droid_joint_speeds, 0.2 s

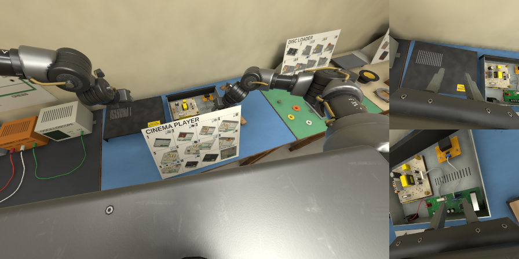R joints 69 41 -91 97 -54 -21 -45, 558 -217 79, 28 25 -93, 8 -97 -24, 37. L joints 107 33 -124 120 -57 -34 -9, 571 240 235, 57 0 -82, 0 -100 0, 46. Torso joints 873. Base. Camera 114 -11 701, 47 -8 -88, -17 -99 0

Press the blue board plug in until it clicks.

[0.00, 0.00, 0.00, 0.01, 0.00, -0.01, 0.01, 0.67, 0.00, 0.00, 0.00, 0.01, 0.00, 0.00, 0.00, 0.58, 0.000, 0.000, 0.000, 0.00]
